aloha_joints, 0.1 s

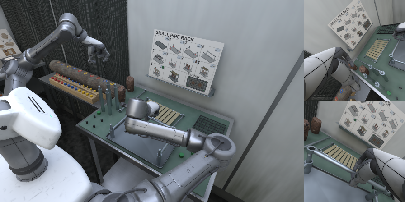R joints 78 42 -70 133 39 -102 105, 583 -23 126, 20 6 -98, 98 -8 20, 1, tips 17 37 122, 19 60 123, 7 49 68, -11 46 60. L joints 74 78 -29 108 96 -89 22, 608 333 336, 0 0 -100, -88 48 0, 21, tips 16 -25 122, 17 -77 124, 6 -47 80, -11 -44 72. Torso joints 664. Base. Camera -2 -364 745, 69 40 -60, 52 -85 4
[1.289, 1.367, -0.511, 1.876, 1.680, -1.554, 0.375, 0.20, 0.016, -0.025, 0.122, 0.017, -0.077, 0.124, 0.006, -0.047, 0.080, -0.011, -0.044, 0.072, 1.365, 0.737, -1.224, 2.320, 0.684, -1.788, 1.832, 0.01, 0.017, 0.037, 0.122, 0.019, 0.060, 0.123, 0.007, 0.049, 0.068, -0.011, 0.046, 0.060, 0.664, 0.000, 0.000, 0.000]

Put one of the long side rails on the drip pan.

[1.288, 1.366, -0.511, 1.876, 1.679, -1.553, 0.375, 0.20, 0.016, -0.025, 0.123, 0.017, -0.077, 0.124, 0.006, -0.047, 0.079, -0.011, -0.044, 0.072, 1.338, 0.730, -1.256, 2.316, 0.638, -1.773, 1.840, 0.00, 0.018, 0.049, 0.118, 0.021, 0.050, 0.118, 0.007, 0.049, 0.068, -0.011, 0.045, 0.061, 0.664, 0.000, 0.000, 0.000]
